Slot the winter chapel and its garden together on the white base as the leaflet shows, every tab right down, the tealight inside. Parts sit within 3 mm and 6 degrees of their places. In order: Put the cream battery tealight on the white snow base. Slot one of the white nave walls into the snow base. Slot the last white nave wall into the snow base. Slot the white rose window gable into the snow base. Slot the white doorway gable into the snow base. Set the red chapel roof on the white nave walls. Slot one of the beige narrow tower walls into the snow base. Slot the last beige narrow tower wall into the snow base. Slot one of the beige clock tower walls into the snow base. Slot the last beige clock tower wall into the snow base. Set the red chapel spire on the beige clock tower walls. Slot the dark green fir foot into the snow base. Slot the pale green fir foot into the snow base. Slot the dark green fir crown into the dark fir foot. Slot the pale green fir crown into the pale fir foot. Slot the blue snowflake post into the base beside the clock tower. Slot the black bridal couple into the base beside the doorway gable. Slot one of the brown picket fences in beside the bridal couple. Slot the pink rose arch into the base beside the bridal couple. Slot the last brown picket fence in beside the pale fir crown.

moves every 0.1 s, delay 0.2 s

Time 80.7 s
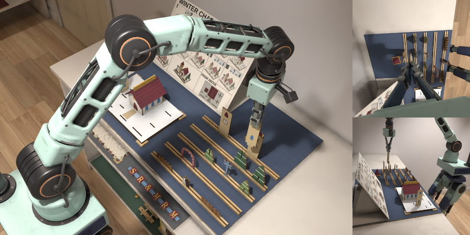C550 R554709422501600500446500416003e473618395

R460483532500485501500
R460485532500485501500
R459486533500484501500
R459487533500483501500
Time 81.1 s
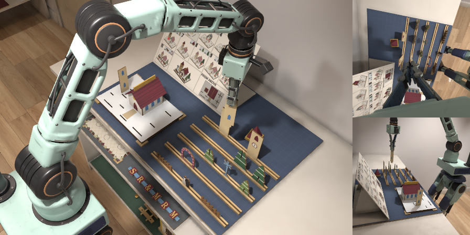C550 R536701436500600500466500406003e461611395

R459489534500483501500
R459490535500484500500
R458491535500484500500
R458491534500483501500
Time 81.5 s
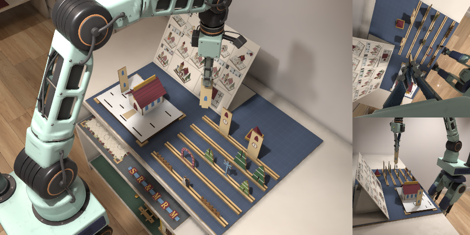C550 R518696451500600499491500400003e453608396

R459494533500484501500
R459496535500484500500
R458498535500484500500
R458500534501485501500
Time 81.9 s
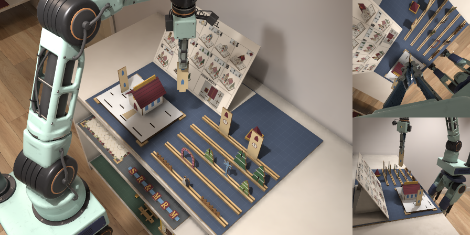C550 R500693466500600499516499401003e447607399

R458504534501486501500
R457507533500486500500
R458512532500487500500
R460517531501488500500
